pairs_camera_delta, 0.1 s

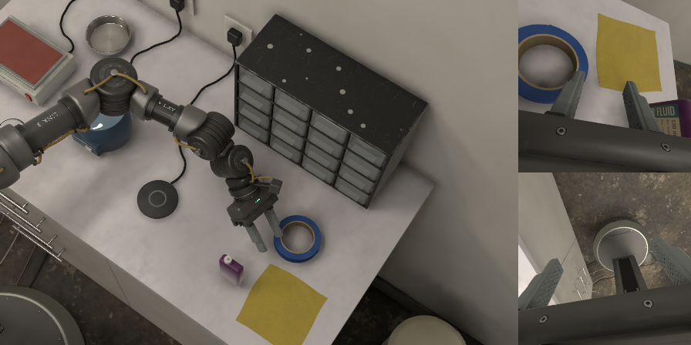R -342 440 1289, -3 41 91, -57 74 -36, 110. L 24 153 1670, 41 85 33, -64 53 -56, 48. Camera 1661, 3 -41 -91

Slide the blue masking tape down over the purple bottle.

R: position x=+0 y=+0 z=+0 | L: position x=+23 y=+7 z=+24 rotation rx=+7.0 ry=+13.9 rz=+4.4
